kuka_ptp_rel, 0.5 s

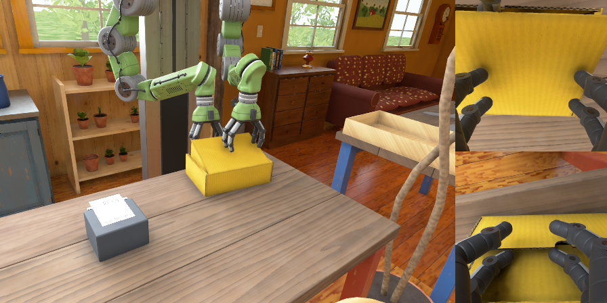R joints -39 -30 35 108 125 128 84, 343 -35 86, 24 -1 -97, 5 100 0, 39, tips 18 -27 146, 18 28 147, -18 28 147, -18 -28 146. L joints -22 -21 74 54 51 -136 -19, 449 44 128, 0 -1 -100, 5 100 -1, 92, tips 19 54 146, 18 -55 146, -18 -54 147, -18 54 147. Torso joints 752. Base. Camera 1243 -519 538, -77 49 -41, 51 86 7

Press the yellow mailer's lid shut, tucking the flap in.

R: PTP_REL {A1 -1.31, A2 -6.14, A3 5.98, A4 3.27, A5 -4.68, A6 9.06, A7 -6.96}
R: GRIP(37.1)
R: SET_thumb({thumb_x 0.0, thumb_y 1.1, thumb_z 0.0})
R: SET_index({index_x 0.0, index_y -2.6, index_z 0.1})
R: SET_middle({middle_x 0.0, middle_y -3.5, middle_z -0.9})
R: SET_ring({ring_x 0.0, ring_y 2.7, ring_z 0.3})
L: PTP_REL {A1 -0.70, A2 -2.72, A3 -1.98, A4 2.83, A5 -2.25, A6 3.30, A7 -1.55}
L: GRIP(91.2)
